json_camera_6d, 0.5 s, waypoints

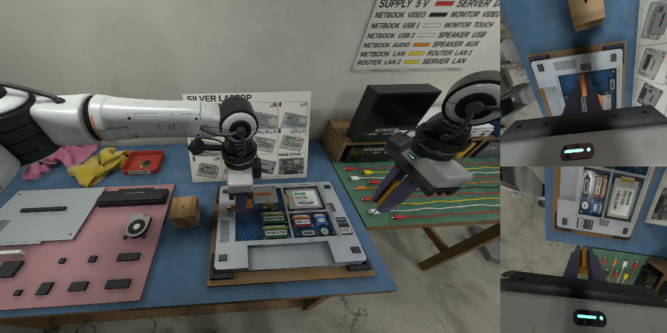R 315 88 437, 0 71 71, -6 -71 71, 17. L -23 105 489, -1 71 70, -7 -70 71, 13. Base. Head 0 45. Camera 1334, 0 -71 -71
{"right": {"position": [0.315, 0.088, 0.437], "rotation": [-0.998, 0.042, -0.044, -0.061, -0.706, 0.706], "gripper": 0.017}, "left": {"position": [-0.023, 0.105, 0.489], "rotation": [-0.998, 0.041, -0.052, -0.066, -0.701, 0.710], "gripper": 0.013}, "base": [0.000, 0.000, 0.000], "head": [-0.001, 0.785]}

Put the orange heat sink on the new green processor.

{"right": {"position": [0.315, 0.088, 0.437], "rotation": [-0.998, 0.041, -0.044, -0.061, -0.706, 0.705], "gripper": 0.000}, "left": {"position": [-0.005, 0.124, 0.519], "rotation": [-0.998, 0.045, -0.046, -0.065, -0.707, 0.704], "gripper": 0.000}, "base": [0.000, 0.000, 0.000], "head": [-0.002, 0.785]}
